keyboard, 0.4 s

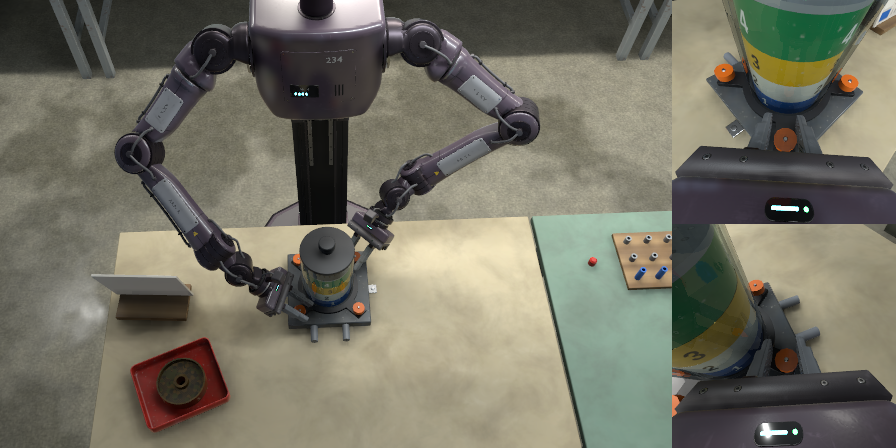R -80 1592 768, 74 64 -21, -28 0 -96, 32. L 38 1592 910, -52 64 -56, -73 0 68, 32. Base. Camera 1643, 0 84 54, 100 0 0

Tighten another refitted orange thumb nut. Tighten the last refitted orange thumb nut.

R> a9 f1 w1 q17 x1 L> d5 w11 q4 x1
